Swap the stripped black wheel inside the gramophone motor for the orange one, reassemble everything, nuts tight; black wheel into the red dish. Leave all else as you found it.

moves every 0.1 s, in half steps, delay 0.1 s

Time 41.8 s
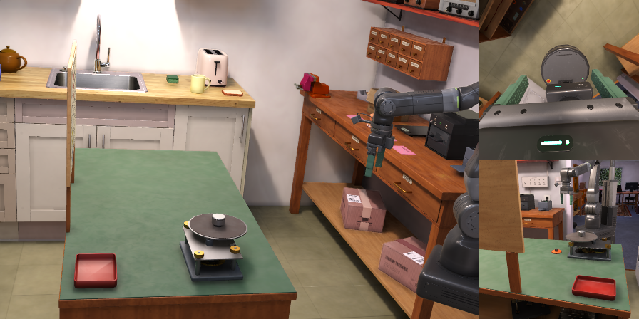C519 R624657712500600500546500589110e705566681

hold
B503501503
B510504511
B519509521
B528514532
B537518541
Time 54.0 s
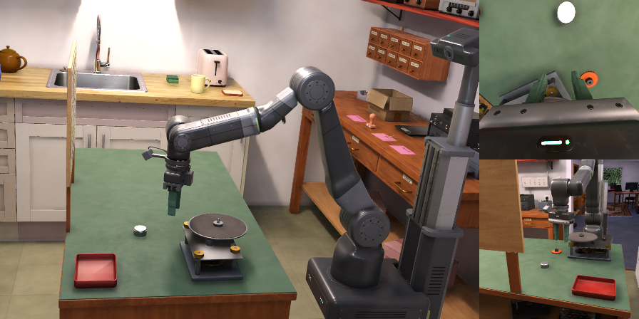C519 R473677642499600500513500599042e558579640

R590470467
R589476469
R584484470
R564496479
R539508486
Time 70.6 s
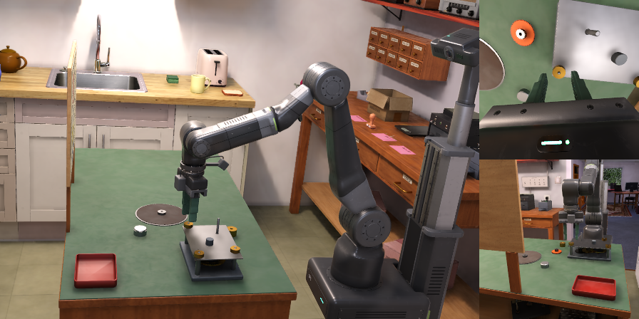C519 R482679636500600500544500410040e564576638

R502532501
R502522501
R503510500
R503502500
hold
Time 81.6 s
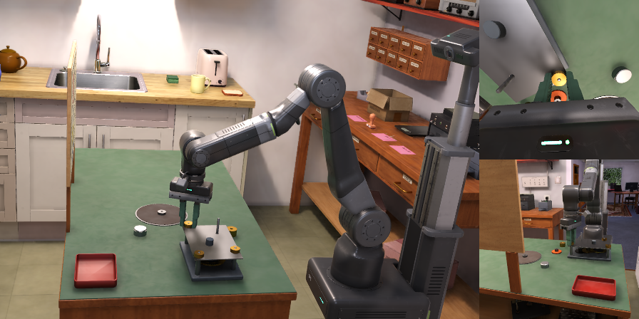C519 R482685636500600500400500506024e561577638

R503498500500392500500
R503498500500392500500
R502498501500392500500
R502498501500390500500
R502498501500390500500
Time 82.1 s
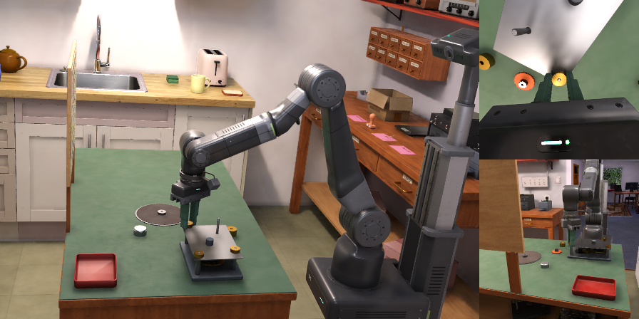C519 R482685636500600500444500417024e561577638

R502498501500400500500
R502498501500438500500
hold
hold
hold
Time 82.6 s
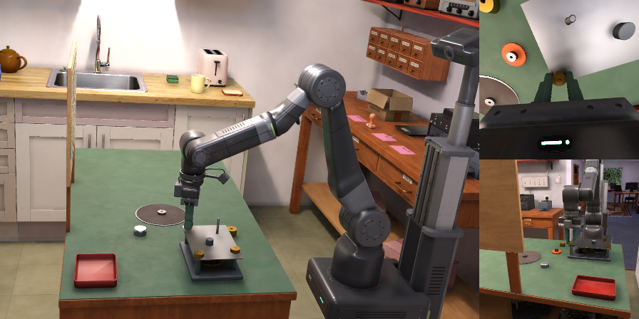C519 R482685636500600500500500400024e561577638

R503500500500500500510
R503500500500500500509
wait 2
R502498501
hold
R502498501500524500500
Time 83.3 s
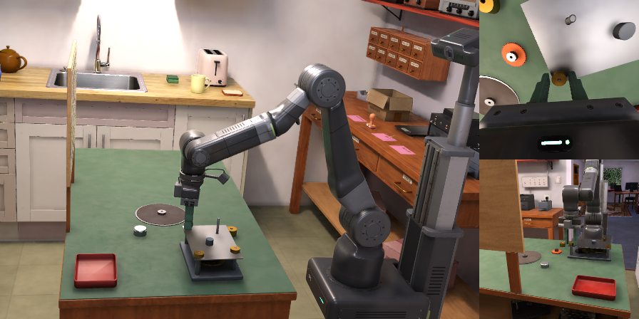C519 R482685636500600500500500400033e561577638

R503498500500568500500
R503498500500598500500
R503498500502608501500
R502498501502608501500
R503498500500608500500
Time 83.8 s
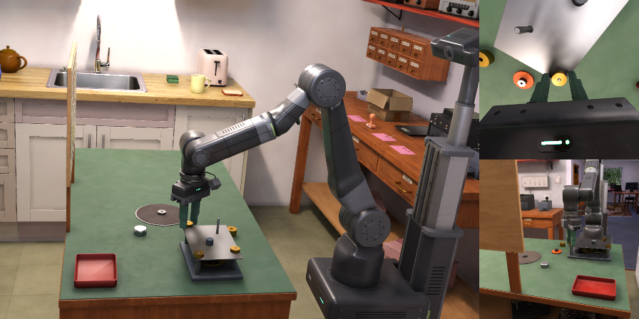C519 R482685636500600500431500428033e561577638

R503498500500608500500
R502500501500608500500
R502500501500608500500
R503498500500608500500
R503498500500608500500
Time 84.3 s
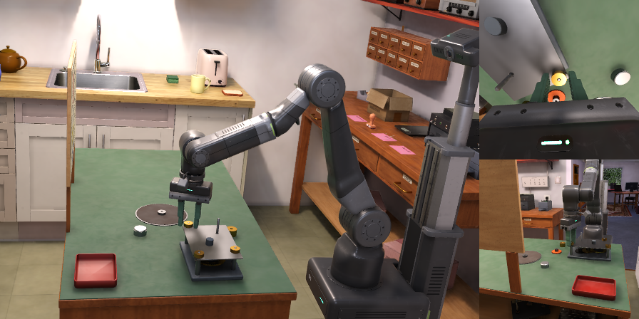C519 R482685636500600500403500522033e561577638

R503498500500608500500
R502498501500608500500
R502498501500610500500
R503500500500610500500
R503500500500608500500
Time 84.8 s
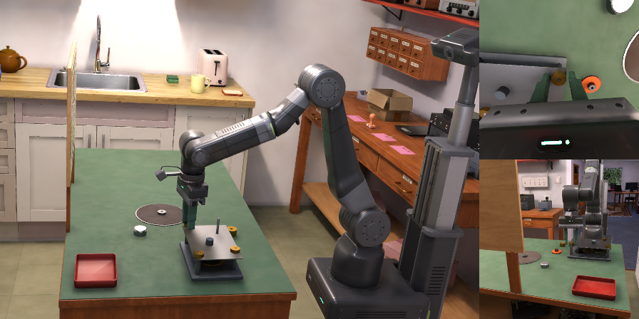C519 R482685636501600500471500596033e561577638

R503498500500608500500
R502498501500608500500
R502498501500608500500
R503498500500608500500
R503498500502608501500
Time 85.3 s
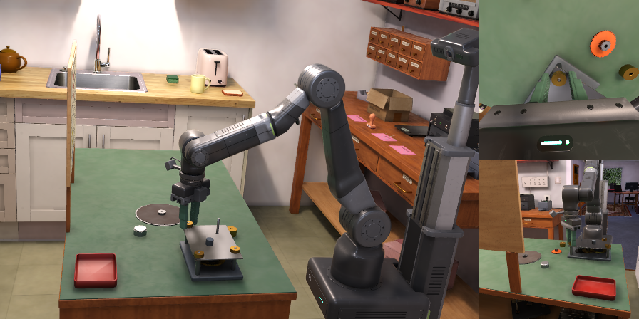C519 R482685636501600500567500574033e561577638

R503498500502608501500
R502500501499608502500
R500500500499608502500
R502498501500608500500
R503498500500608500500
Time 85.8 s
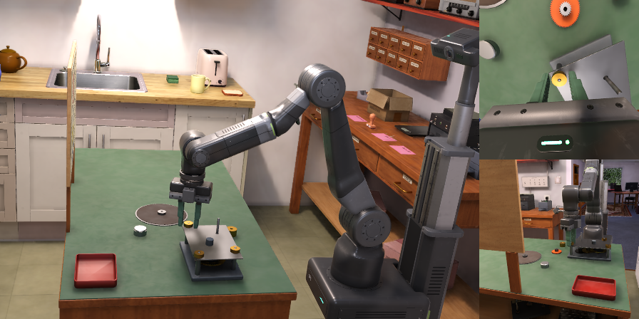C519 R482685636500600500598500479033e561577638

R503498500500608500500
R503498500500608500500
R502498501500584500500
R502498501500540500500
hold
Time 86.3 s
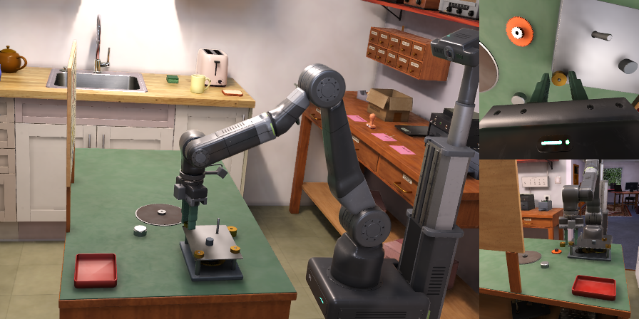C519 R482685636500600500545500411033e561577638

hold
R503500500502498501477
hold
hold
hold
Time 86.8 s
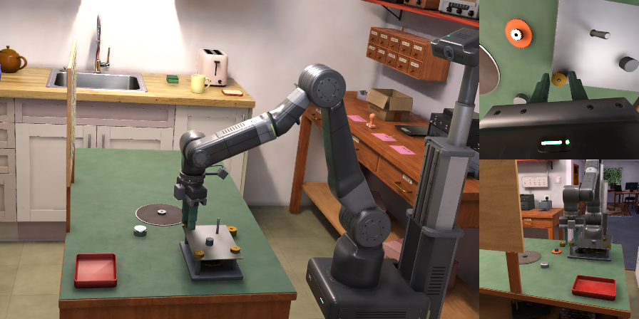C519 R482685636500600501545501411033e561577638

hold
hold
R502498501500476500500
R502496501500432500500
R503496500500402500500
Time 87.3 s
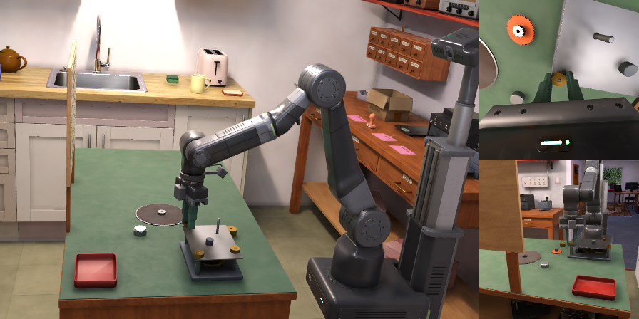C519 R482685636500600500558501418024e561577638

R503496500498392499500
R503496500498392499500
R503496500500392500500
R503496500500392500500
R503496500500392500500
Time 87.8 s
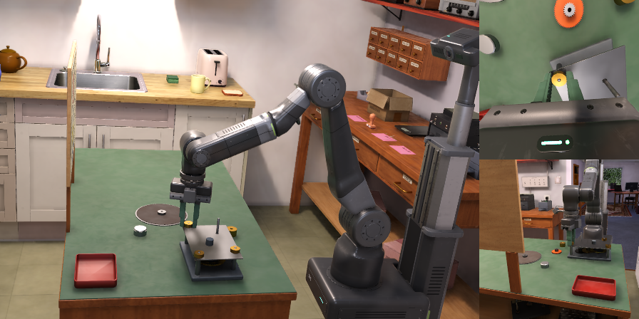C519 R482685636500600500600500507024e561577638

R503496500500392500500
R503494500500392500500
R503494500500392500500
R503494500500392500500
R503494500501392498500
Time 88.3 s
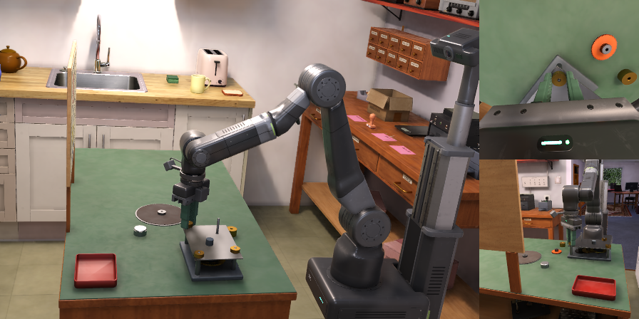C519 R482685636500600500545500589024e561577638

R503494500501392498500
R503494500500390500500
R503494500500390500500
R503494500500392500500
R503492500500392500500
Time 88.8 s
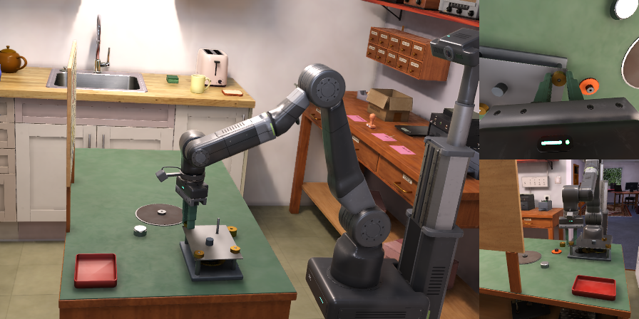C519 R482685636500600500445500584024e561577638

R503492500500392500500
R502492501500392500500
R502492501500392500500
R502492501500392500500
R502492501500392500500
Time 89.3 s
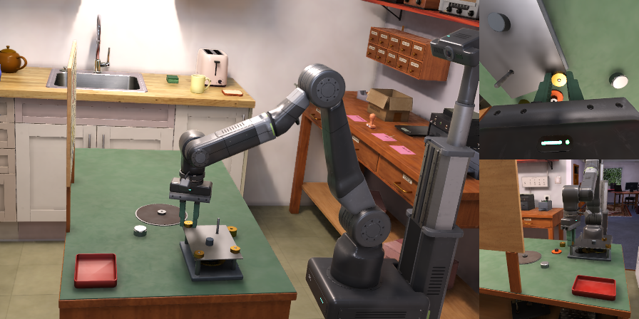C519 R482685636501600500400501495024e561577638

R502492501500392500500
R502492501500392500500
R502492501500392500500
R502490501499392502500
R502490501499392502500
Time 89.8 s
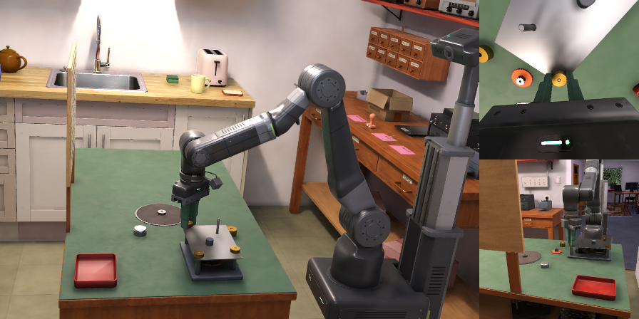C519 R482685636500600500453500412024e561577638

R502490501500416500500
R502490501500460500500
hold
hold
R502498501
hold
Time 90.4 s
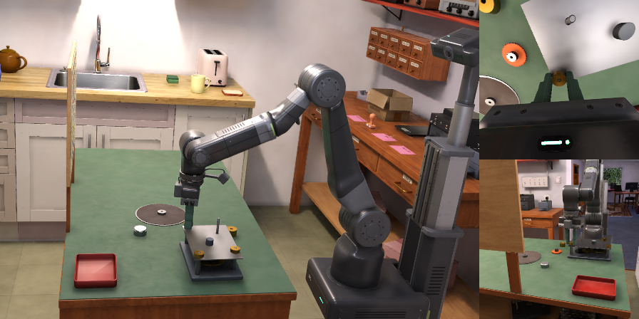C519 R482685636500600500500500400024e561577638

hold
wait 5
R502498501500500500510
R502498501500500500509
hold
hold
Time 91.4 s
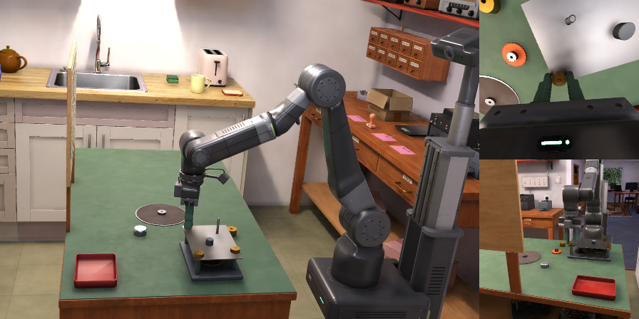C519 R482685636500600500500500400034e561577638

hold
R503498500500528500500
R503494500500574500500
R503494500500600500500
R503496500500608500500
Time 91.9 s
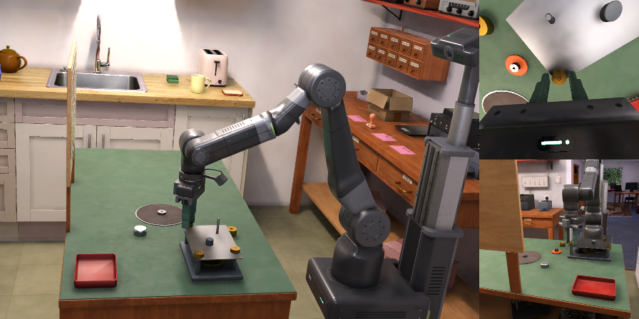C519 R482684636500600500464500407033e561577638

R503498500500608500500
R503500500500608500500
R503500500500608500500
R503500500500608500500
R504498501502608501500
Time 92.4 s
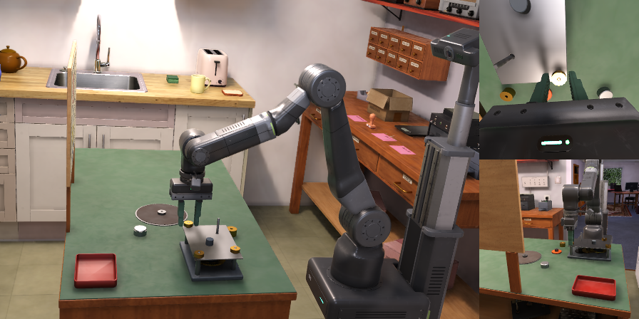C519 R482684636500600500401500483033e561577638

R503498503500608500500
R502498501500608500500
R500500500500608500500
R501500498500608500500
R503500500500608500500
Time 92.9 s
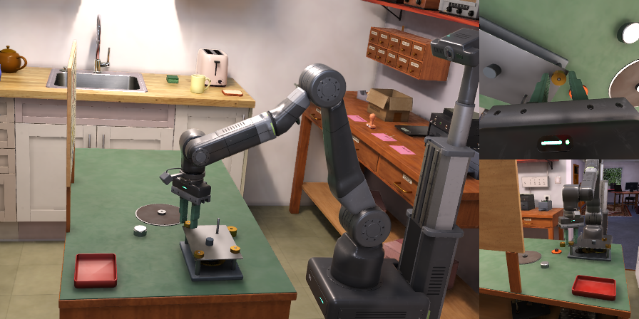C519 R482684636500600500436500577033e561577638

R503498500500608500500
R503498500500608500500
R502498501500608500500
R502500501500608500500
R503500500500608500500
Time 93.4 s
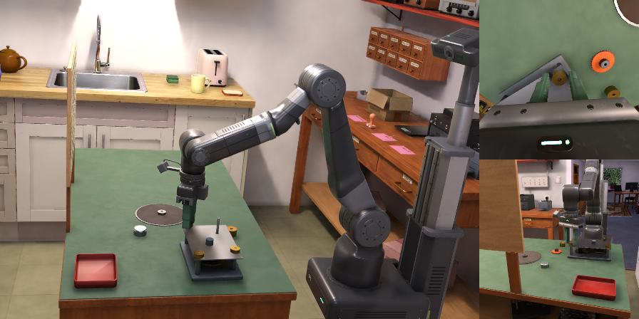C519 R482684636500600500533500594033e561577638

R503498500500608500500
R503498500499608502500
R502500501499608502500
R502500501500610500500
R502498501500610500500
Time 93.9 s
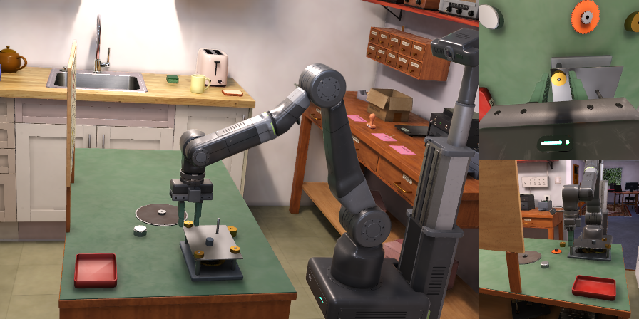C519 R482684636500600499598500519033e561577638

R503498500500608500500
R503498500500608500500
R503500500500608500500
R502500501500606500500
R502498501500578500500
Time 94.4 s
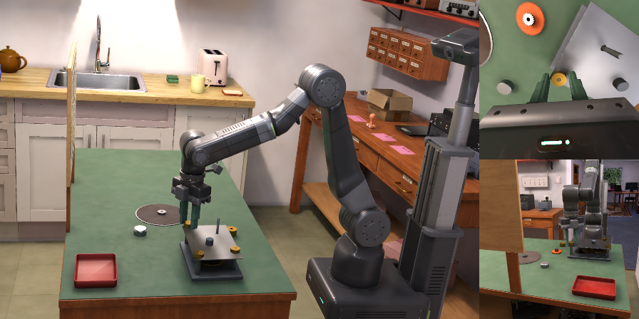C519 R482685636500600500566500425033e561577638

R502498501502536501500
hold
R503498500500500500477
hold
hold
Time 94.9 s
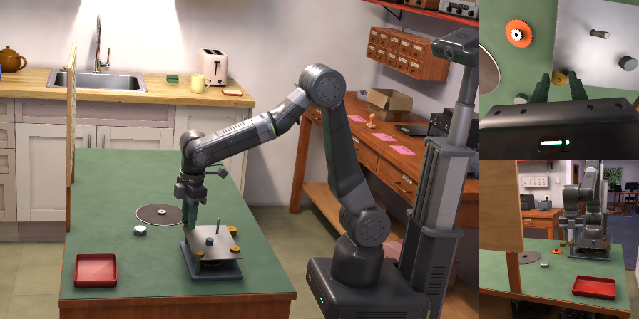C519 R482684636500600500544500410033e561577638

hold
hold
R503498500500470500500
R503498500500426500500
R503498500500400500500
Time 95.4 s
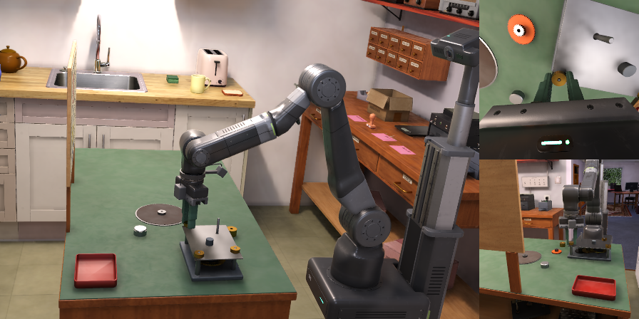C519 R482684636500600500559500419024e561577638

R503498500500394500500
R503498500500392500500
R503498500500392500500
R502498501500392500500
R502498501500392500500
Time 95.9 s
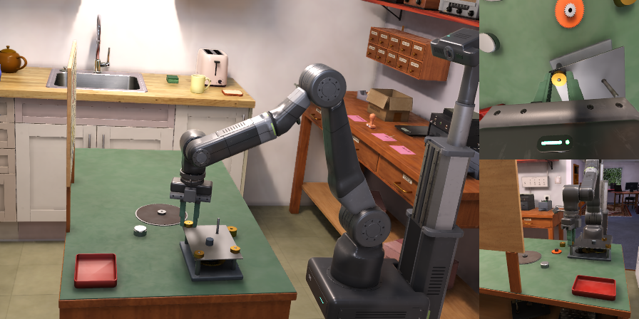C519 R482684636500600500600500509024e561577638

R503498500500392500500
R503498500500392500500
R503496500500392500500
R503496500500392500500
R503498500501392498500
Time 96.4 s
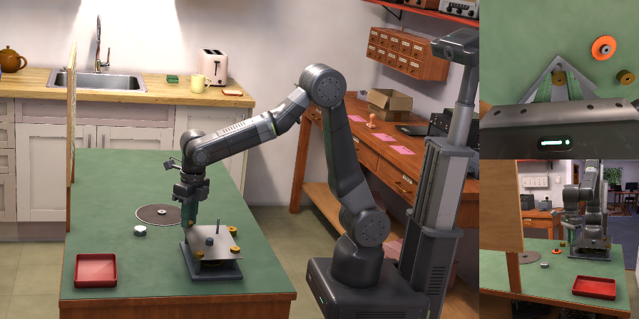C519 R482684636500600500543500590024e562577638

R502498501501392498500
R502498501500390500500
R503498500500392500500
R503498500500392500500
R502498501500392500500
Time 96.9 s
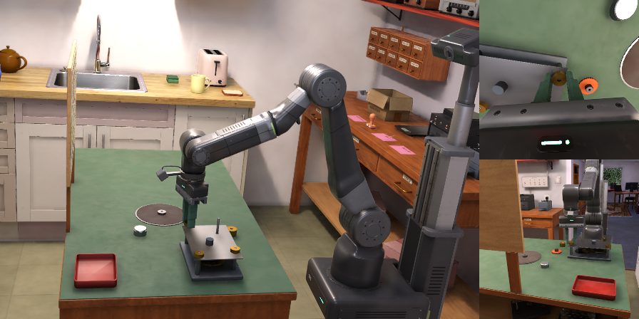C519 R482684636500600500444500583024e561577638

R502498501500392500500
R503498500500392500500
R503498500500392500500
R502498501500392500500
R502496501500392500500
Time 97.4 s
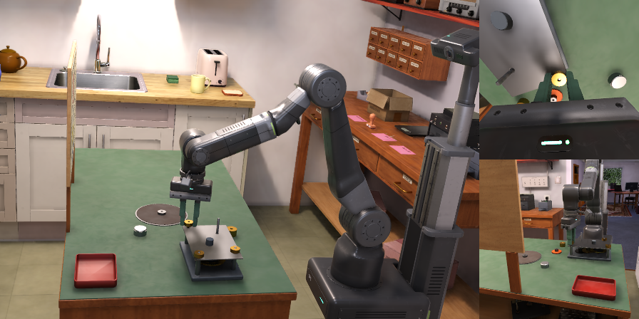C519 R482684636500600500400500493024e561577638

R502496501500392500500
R503498500500392500500
R503498500500392500500
R500498500499392502500
R500498500499392502500
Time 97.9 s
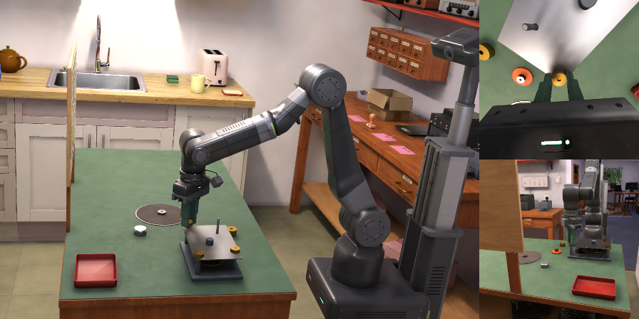C519 R482684636500600500455501411024e561577638

R503498500500420500500
R503498500500464500500
hold
hold
R502480501
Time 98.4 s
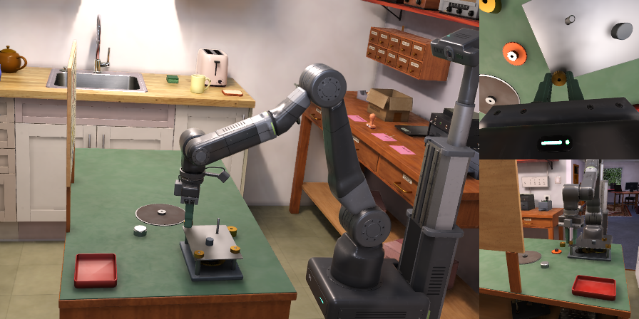C519 R482684636500600500500500400024e561577638

R502462501500504500500
R498464506500522500500
R494478510500544500500
R487494515500566500500
R484502518500582500500
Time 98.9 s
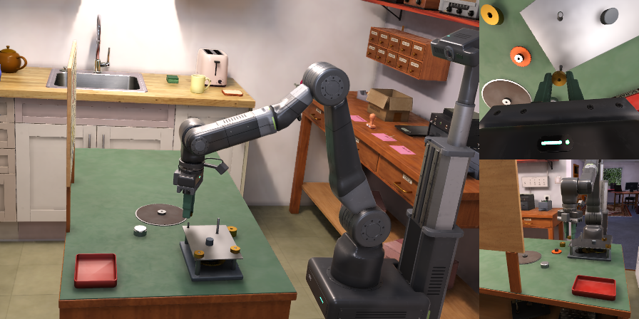C519 R481677637500600500476500403024e563576639

R483508520500588500500
R483510520502588501500
R482512521502588501500
R483516520500590500500
R483518520500590500500
